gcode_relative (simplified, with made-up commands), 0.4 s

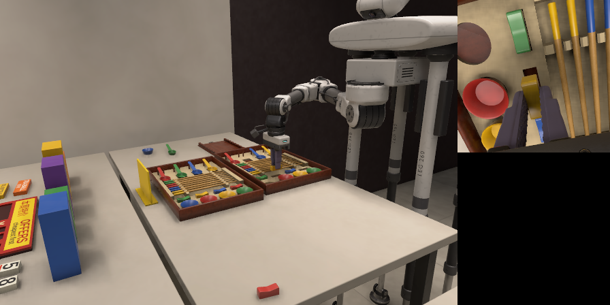R 470 -198 59, 0 0 -100, 0 -100 0, 15. Base. Camera 1161 807 492, -42 -86 -30, -89 45 -4

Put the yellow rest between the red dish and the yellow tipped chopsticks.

G91 G1 X-0.9 Y1.0 Z-15.7 A0.0 B0.0 C0.0 S9.2
